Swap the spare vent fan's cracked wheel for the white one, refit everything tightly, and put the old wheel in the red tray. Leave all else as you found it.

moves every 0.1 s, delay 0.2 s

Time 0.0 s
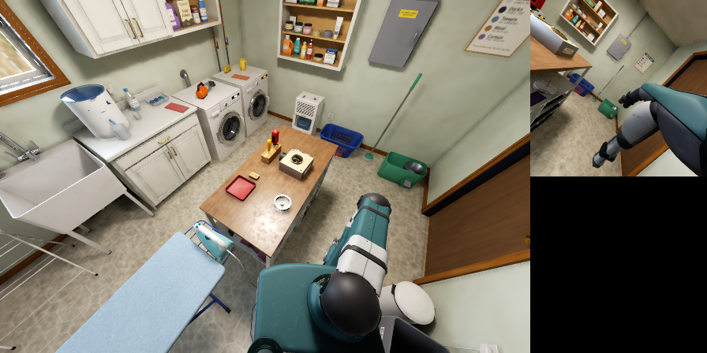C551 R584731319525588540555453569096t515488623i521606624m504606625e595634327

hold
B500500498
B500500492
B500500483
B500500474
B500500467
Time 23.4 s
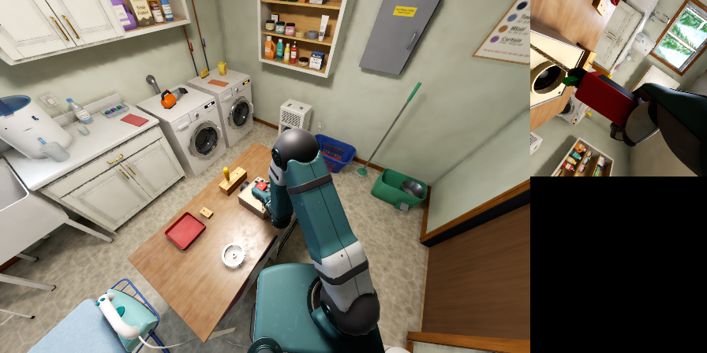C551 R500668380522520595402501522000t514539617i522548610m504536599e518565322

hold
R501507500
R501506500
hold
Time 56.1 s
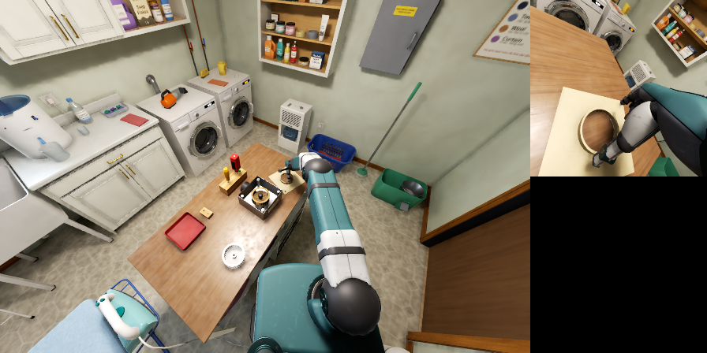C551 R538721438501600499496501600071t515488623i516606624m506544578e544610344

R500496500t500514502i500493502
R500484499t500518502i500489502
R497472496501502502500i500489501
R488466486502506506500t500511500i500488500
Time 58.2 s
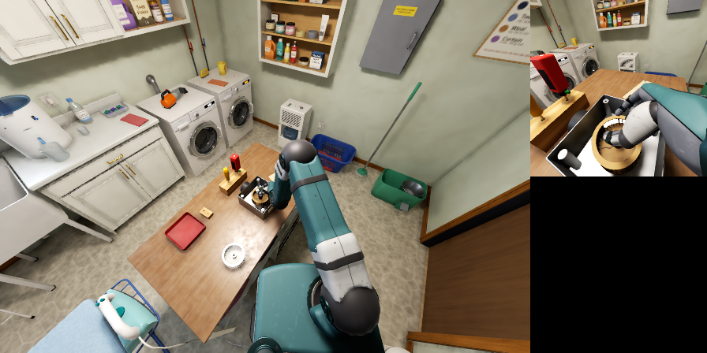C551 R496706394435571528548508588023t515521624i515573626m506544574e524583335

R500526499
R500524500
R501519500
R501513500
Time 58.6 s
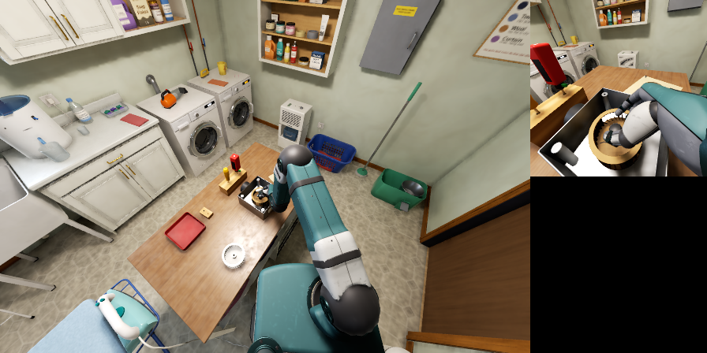C551 R495715394435571528547508588022t515521624i515572626m506544574e522593338

R501507499
hold
hold
R500499501499499499500t500505500i500494500
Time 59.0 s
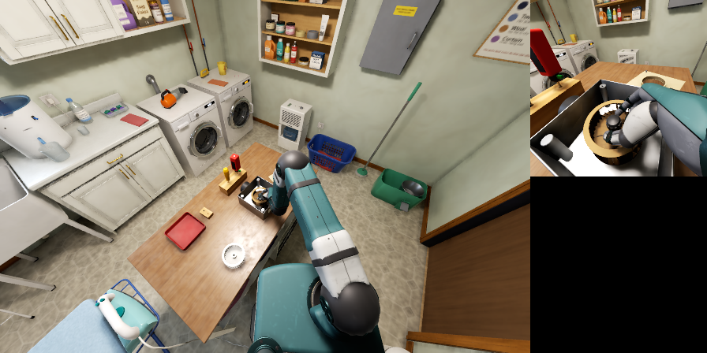C551 R495720394435571528547508588021t515521624i515572626m506544574e522596338

R500499501498498497500
R500499501498498497500t500505500i500494500
R500499500499498498500t500502500i500496499
R500500500499498497500t500507498i501490497m500500498
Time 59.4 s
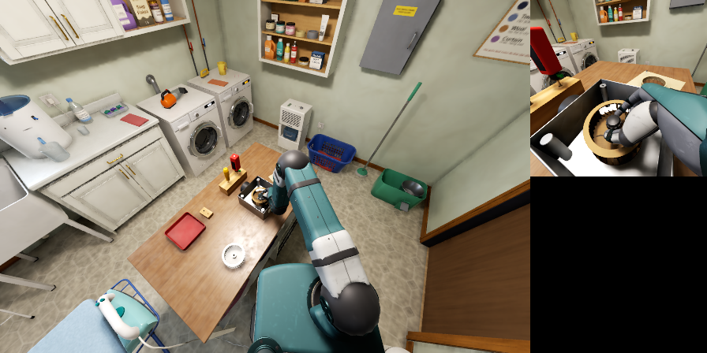C551 R495720394437573526546509588016t515525624i515569626m506544574e522595338

R499500501497496495500t501510497i502487496m501500497
R497498502493486482500
R496496504490473470500i501490497m500500497
R494496504492464467500t500508498m500500497
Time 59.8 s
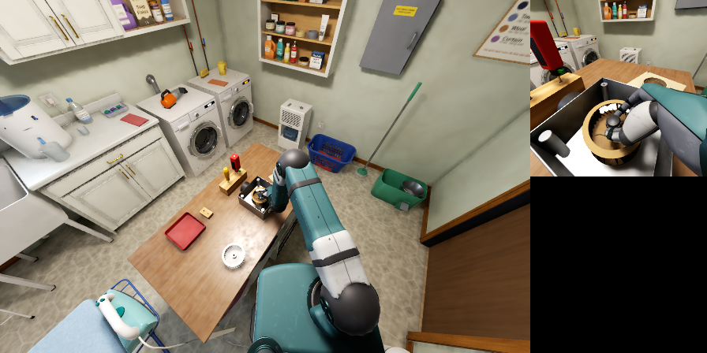C551 R495720394442579519541508591012t516528624i516566625m506544572e522591337

R494497503496460468500t499511497i502488497m500500497
R494497501500458471500t498513496i502485496m500500497
R493498499504457473500t497516495i503483495m500500497
R493499497509456475500t495518495i503481494m500500497
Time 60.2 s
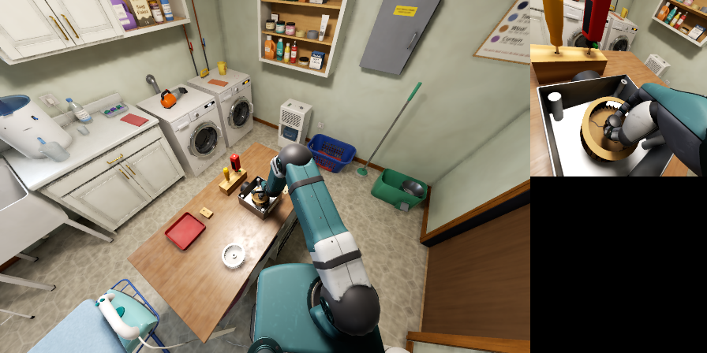C551 R495720395485598491491508599012t520527624i515565625m507544568e521587335

R493500495513456476500t495520494i504478493m500500497
R495501494518457477500m500500497
R497501493522459478500t498516495i503482494m500501498
R499503492528463479500t499510497i502488496m500501498
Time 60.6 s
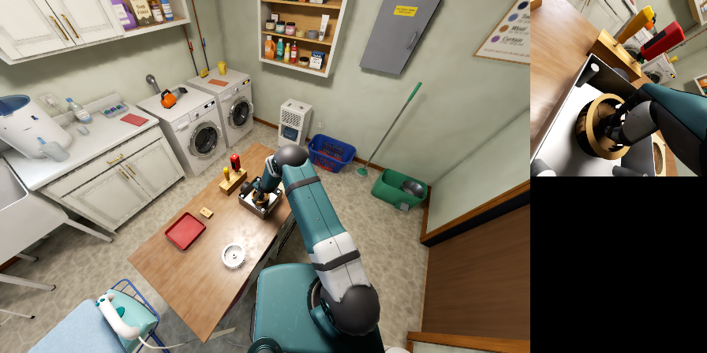C551 R494720395523597511434508575011t516528624i515565625m507544564e517587334

R500504492531469482500m500501499
R501502494521482489500i502489497
R501500497507494496500t501514496i502486496
Rt501518495i502483495
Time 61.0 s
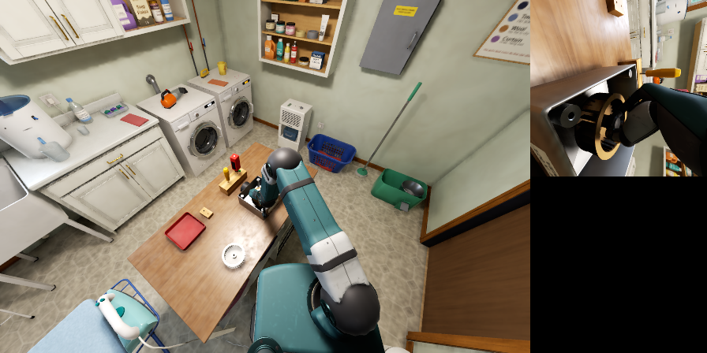C551 R494720394531573561407508537013t514527624i516565625m507545562e514591334

Ri502482494
Rt501515496i502485496
R501499500499501501500t500505499i501495499
R501499500495504502500t500499500i501501500
R501498503483515509500t500497500i500503500
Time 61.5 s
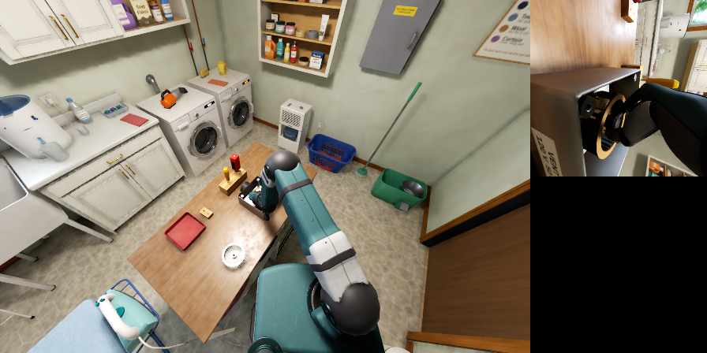C551 R494720394531571563407509535013t515527624i516565625m507545562e514591334

R501497506472528516500t500496500i500503500
R502496507471536520500
R503496507475541522500
R503498505480543523500
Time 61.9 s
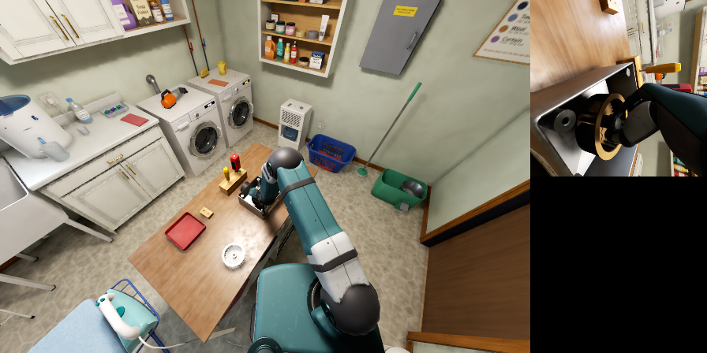C551 R494720394530590530419508558018t515524624i516569625m507545562e517587334

R504499504485544524500
R505500502491545526500
R506501500495545528500i500501500m500499503
R507501498499543530500t500499500m500498507
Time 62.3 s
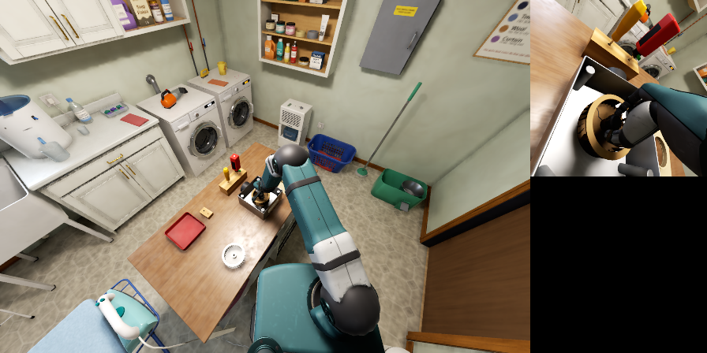C551 R494719395501600492469508595019t515523624i516570625m507545562e520586335

R507502497503541532500i499502500m500498507
R506504496509537535500m500500506
R505504495513531535500m500500504
R504503496509518523500m500500504
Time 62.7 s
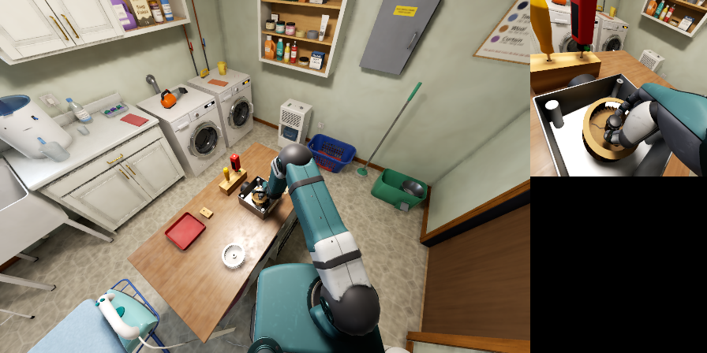C551 R495720394453588507529508595020t515522624i515571625m507543569e522590337

R502501499504506508500
hold
hold
R500500500499499499500t500504500i500495500m500500501
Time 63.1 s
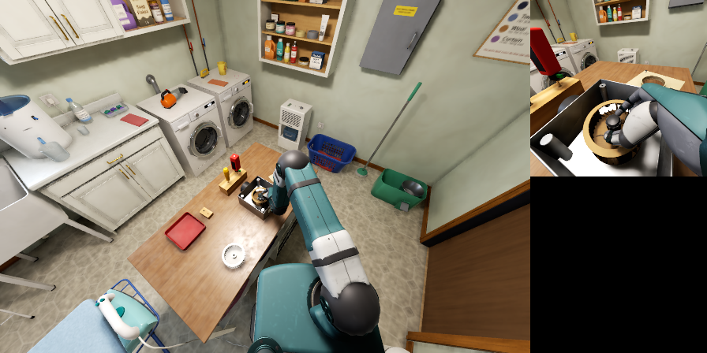C551 R495720394435571528547509588020t515522624i515572625m507543573e522596339

R499499500499499498500
R499499501499498497500t500504500i500495500
R500500501498498497500t500499500i500499500
R500499500498498497500t501504499i501493498m500501499
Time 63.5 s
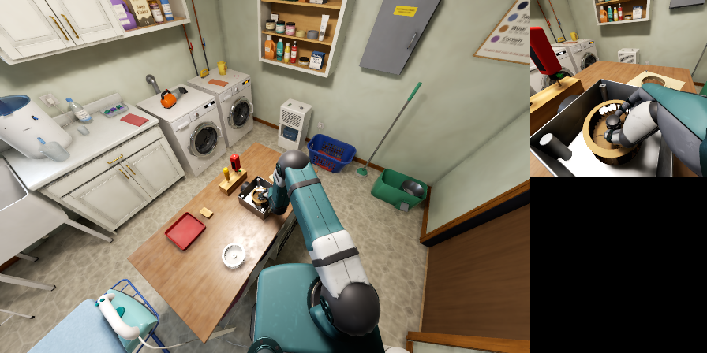C551 R495720394436572526546509588015t515525624i515568626m507543574e522595338

R499499500498496495500t501513497i502486496m500500497
R497498502494485482500t502521494i503478493m500500497
R495497504490473470500i503479493m500500497
R494497504492465467500t502520494i504478493m500500497
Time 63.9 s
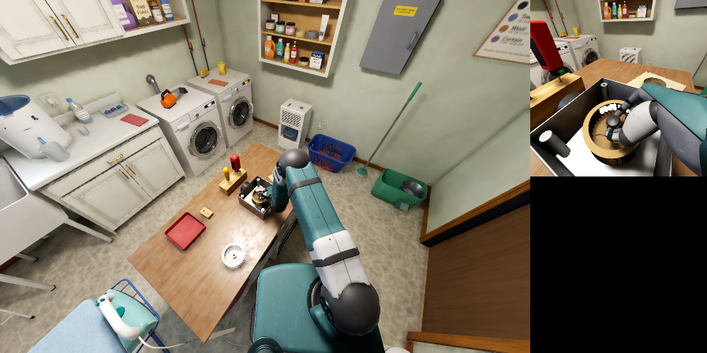C551 R495720394439576522543508590012t515528624i515566625m507544573e522593338

R494497503495460468500m500500497
R494498501500458470500m500500497
R494499499505457473500t502519494i502480493m500500497
R494499497509456475500t502516495i501482494m500500497
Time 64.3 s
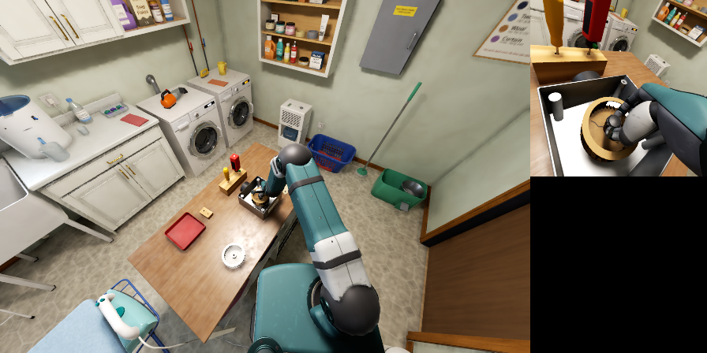C551 R495720395485598491491508599011t515528624i517565625m507543568e521587335

R495500496513456476500t502514496i501485495m500500497
R496501495518457477500t501512497i502486496m500500497
R498501493522460478500t501511497i502488497m500501498
R499503493528464480500t500510497i502489497
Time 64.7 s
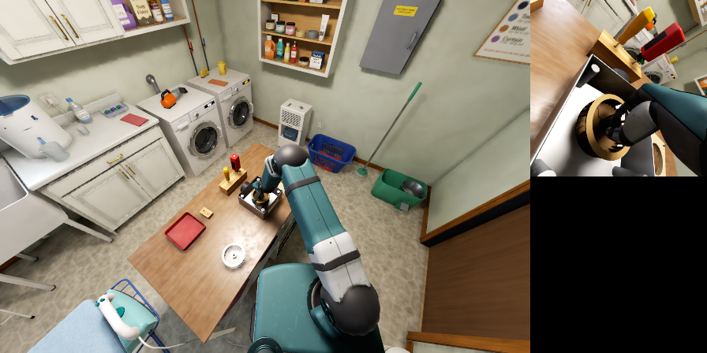C551 R494720395524597511434508574011t516528624i515565625m507544565e517586334

R500503493531469482500t500509498i502490497
R501502495521482489500t500509498m500501499
R501501497508494496500t500510497i502489497
Rt500513497i502487497
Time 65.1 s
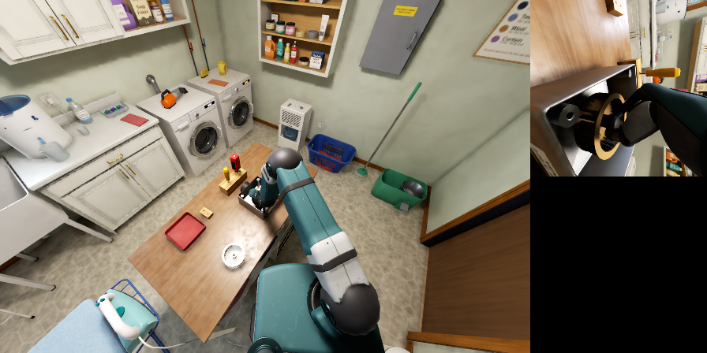C551 R494720394531573560408509537012t516527624i515565625m507544563e514591334

Rt500515496i502485496
Rt500512497i501488497
R500499500499501500500t500503499i500496499
R500499501495503502500t500498500i500501500
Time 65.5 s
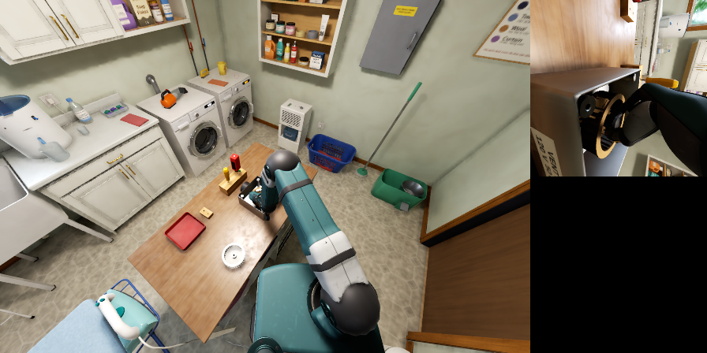C551 R494720394531571564407509535012t516528624i515565625m507545562e514591334

R501498504483515509500t500497500i501503500
R501496506472528516500t500496500i501504500
R502496507471536520500t500497500
R503497507475541522500i500502500m500500501
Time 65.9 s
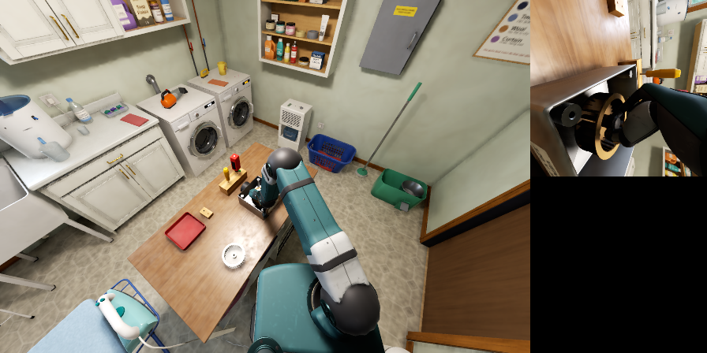C551 R494720394531587537416508553017t516525624i516568625m507545562e516587334

R503498505480543523500i500502500m500499505
R504499503485544524500m500499506
R505500502491545526500t500499500m499500506
R506500500495545527500i499501500m499500506
